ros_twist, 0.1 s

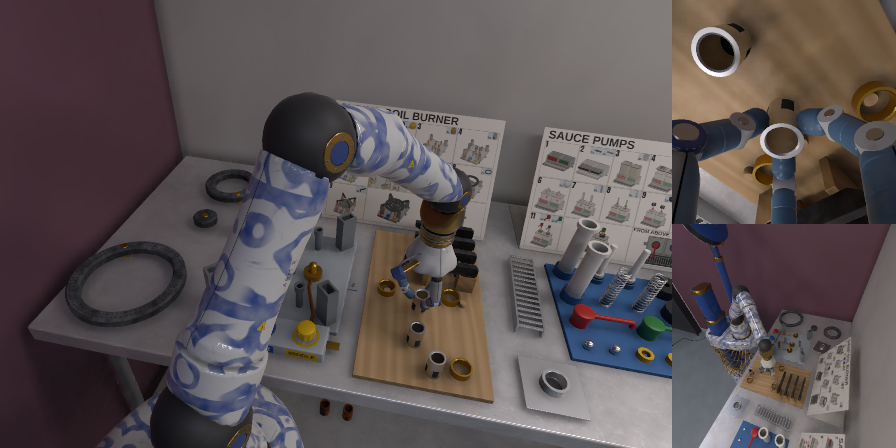R 444 -264 70, 0 -1 -100, 94 35 0, 24, tips 0 -21 146, 17 9 146, -17 10 145. Base. Camera -159 -168 701, 77 11 -62, 18 -98 6

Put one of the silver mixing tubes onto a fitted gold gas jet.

twist: {linear: {x: 0.030, y: 0.173, z: 0.130}, angular: {x: 0.00, y: -0.01, z: 0.05}}
gripper: {position: 0.009}
thumb: {thumb_x: 0.000, thumb_y: 0.000, thumb_z: 0.000}
index: {index_x: 0.000, index_y: 0.000, index_z: 0.000}
middle: {middle_x: 0.000, middle_y: 0.000, middle_z: 0.000}
cmd_vel: {linear: {x: 0.000, y: 0.000}, angular: {z: 0.00}}
